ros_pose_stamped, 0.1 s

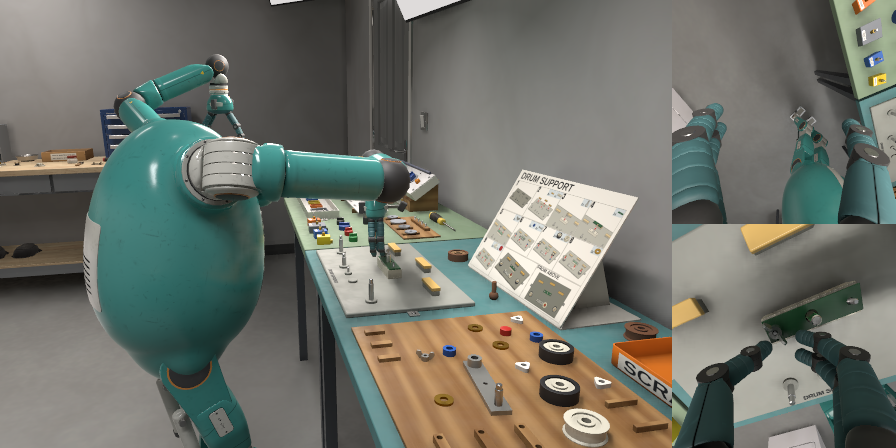R 489 -26 56, 3 -5 -100, -63 -77 2, 25, tips 0 -22 146, 12 21 147, -12 20 146. L 258 542 330, 1 2 -100, 65 -76 -1, 126, tips 0 75 145, 12 -74 147, -12 -74 147. Base. Camera -294 -1164 469, 48 84 -24, 86 -50 -2
right_pose: {position: {x: 0.4889, y: -0.0260, z: 0.0561}, orientation: {x: 0.941, y: -0.336, z: 0.024, w: 0.018}}
right_gripper: {position: 0.0247}
right_thumb: {thumb_x: 0.0000, thumb_y: -0.0217, thumb_z: 0.1455}
right_index: {index_x: 0.0115, index_y: 0.0206, index_z: 0.1466}
right_middle: {middle_x: -0.0115, middle_y: 0.0196, middle_z: 0.1462}
left_pose: {position: {x: 0.2585, y: 0.5420, z: 0.3303}, orientation: {x: -0.939, y: -0.344, z: -0.007, w: 0.010}}
left_gripper: {position: 0.1261}
left_thumb: {thumb_x: 0.0000, thumb_y: 0.0751, thumb_z: 0.1454}
left_index: {index_x: 0.0115, index_y: -0.0740, index_z: 0.1466}
left_middle: {middle_x: -0.0115, middle_y: -0.0740, middle_z: 0.1466}
base: {forward: 0.0000, left: 0.0000, turn_left: 0.000}

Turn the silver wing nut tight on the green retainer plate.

right_pose: {position: {x: 0.4880, y: -0.0247, z: 0.0581}, orientation: {x: 0.941, y: -0.338, z: 0.024, w: 0.018}}
right_gripper: {position: 0.0254}
right_thumb: {thumb_x: 0.0000, thumb_y: -0.0221, thumb_z: 0.1454}
right_index: {index_x: 0.0115, index_y: 0.0205, index_z: 0.1468}
right_middle: {middle_x: -0.0115, middle_y: 0.0212, middle_z: 0.1461}
